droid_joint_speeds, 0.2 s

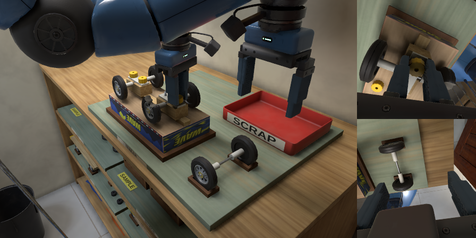R joints 15 25 84 0 -109 -17, 562 -346 1025, 0 0 -100, 4 -100 0, 94. L joints -37 35 53 0 -88 143, 526 -115 948, 0 0 -100, -96 -29 0, 25. Torso joints 831. Base. Camera 190 -615 1248, 48 71 -52, 82 -57 -3

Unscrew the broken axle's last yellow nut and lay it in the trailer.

[0.00, 0.00, 0.00, 0.00, 0.00, 0.00, 0.00, 0.00, 0.00, 0.00, 0.00, 0.00, 1.47, 0.58, 0.000, 0.000, 0.000, 0.00]
